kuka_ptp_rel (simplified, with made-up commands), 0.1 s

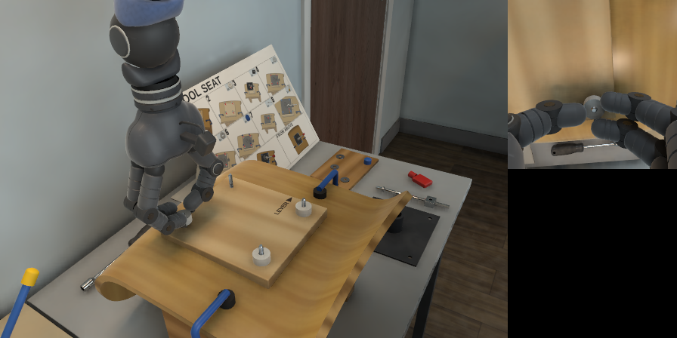R joints -12 123 3 112 -68 26 92, 579 -624 231, -1 1 -100, 87 50 -1, 9, tips 0 -17 158, 15 17 161, -15 10 159. Torso joints 600. Base. Camera 601 -107 625, -21 -81 -54, -95 29 -7

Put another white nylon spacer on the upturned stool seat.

PTP_REL {A1 -0.15, A2 -0.12, A3 0.01, A4 0.11, A5 0.11, A6 -0.22, A7 0.12}
GRIP(0.0)
